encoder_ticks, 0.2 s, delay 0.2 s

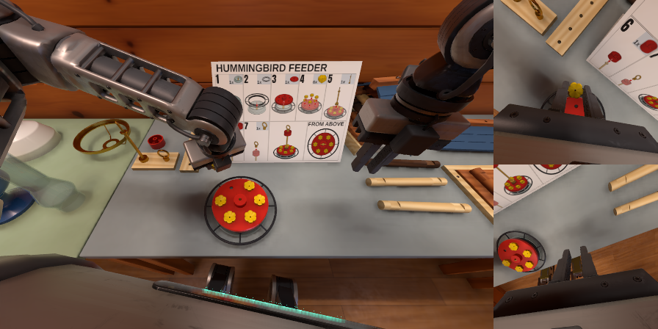R joints 116 52 -104 125 -73 87 -109, 345 -180 197, -1 0 -100, -1 -100 0, 19. L joints 102 32 -107 130 -107 92 -45, 365 137 117, 32 24 -92, 60 -80 0, 27. Torso joints 360. Base. Head 10 52. Camera 114 13 446, 61 10 -78, 17 -99 0
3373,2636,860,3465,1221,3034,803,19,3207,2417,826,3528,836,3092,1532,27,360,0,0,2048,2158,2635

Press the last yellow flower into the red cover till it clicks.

3372,2636,859,3466,1220,3032,804,19,3155,2285,818,3503,832,3116,1688,0,360,0,0,2048,2157,2634
